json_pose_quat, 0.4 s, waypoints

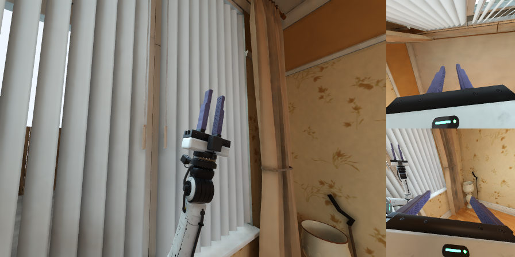R 328 -329 1140, 66 74 -15, 66 -66 -36, 128. L 379 348 1463, 23 0 97, -97 7 23, 36. Camera 118 72 1335, 55 83 9, 83 -55 0
{"right": {"position": [0.328, -0.329, 1.140], "rotation": [0.374, -0.735, -0.178, -0.536], "gripper": 0.128}, "left": {"position": [0.379, 0.348, 1.463], "rotation": [0.728, 0.078, 0.082, 0.676], "gripper": 0.036}}

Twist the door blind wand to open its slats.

{"left": {"position": [0.374, 0.422, 1.464], "rotation": [0.734, -0.057, 0.261, 0.625]}}
